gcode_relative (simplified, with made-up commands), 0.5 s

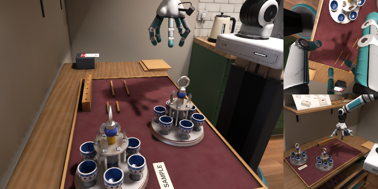R 493 -43 276, 0 0 -100, 68 -73 0, 88, tips 0 -52 147, 112 -36 130, 30 42 147, -30 42 146, -112 -36 130. Base. Camera 937 601 431, -42 -79 -45, -89 45 4

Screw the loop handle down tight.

M2
